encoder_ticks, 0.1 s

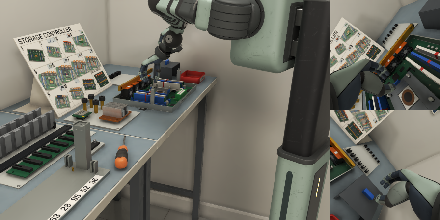R joints 118 15 4 68 -10 -17 -29, 673 -249 137, 1 -1 -100, 94 35 1, 28, tips 13 19 104, 20 60 106, 5 59 105, -8 34 55. L joints 97 -8 63 72 73 21 11, 555 -15 60, -1 0 -100, -94 -34 1, 24, tips 13 -21 104, 18 -58 105, 4 -58 105, -10 -58 103. Torso joints 795. Base. Camera -434 1052 481, 61 -71 -36, -75 -66 2
3393,2217,2094,2826,1938,1855,1713,28,13,19,104,20,60,106,5,59,105,-8,34,55,3147,1957,2768,2862,2873,2290,2178,24,13,-21,104,18,-58,105,4,-58,105,-10,-58,103,795,0,0,2048

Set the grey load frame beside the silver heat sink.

3393,2216,2094,2826,1938,1855,1713,29,13,19,104,20,60,106,5,60,105,-8,34,56,3143,1949,2765,2850,2871,2290,2178,24,13,-21,105,18,-58,106,4,-58,105,-11,-58,103,795,0,0,2048
